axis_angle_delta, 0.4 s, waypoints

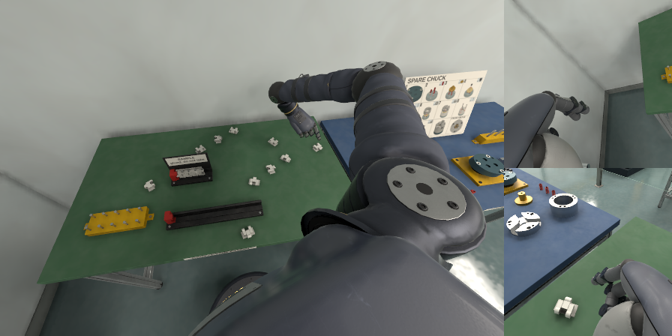R 420 -608 118, 5 -55 -83, -99 7 -11, 72, tips 15 -12 123, 15 106 124, 6 44 75, -10 40 66, -21 39 60. L 322 496 463, 0 0 -100, -100 0 0, 96, tips 15 12 123, 24 -105 124, 6 -106 125, -10 -40 67, -21 -39 59. Base. Head -39 54. Camera 107 -46 651, 46 -37 -81, -63 -78 0

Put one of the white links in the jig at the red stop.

right position: -3.3 -2.3 0.6; rotation: -0.24 0.81 -0.54 8.4; thumb: 0.0 0.0 0.0; index: 0.0 0.0 0.0; middle: 0.0 0.0 0.0; ring: 0.0 0.0 0.0; little: 0.0 0.0 0.0
left position: 0.1 0.0 0.0; thumb: 0.0 0.0 0.0; index: 0.0 0.0 0.0; middle: 0.0 0.0 0.0; ring: 0.0 0.0 -0.1; little: 0.0 0.0 0.1
base: 0.0 0.0 0.0
head: 0.1 0.0
